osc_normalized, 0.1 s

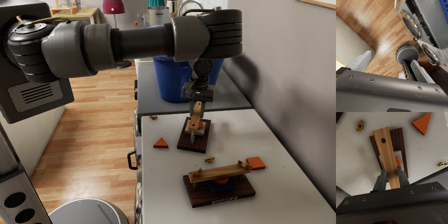R 520 -323 958, 0 0 -100, -55 84 0, 29. L 445 480 1266, 0 0 -100, 0 -100 0, 110. Base. Camera -47 -789 1450, 56 62 -55, 74 -67 -1

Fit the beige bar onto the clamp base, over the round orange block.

[0.000, 0.001, -0.012, 0.000, 0.000, 0.000, 0.58, 0.000, 0.000, 0.000, 0.000, 0.000, 0.000, -1.00, 0.000, 0.000, 0.000]
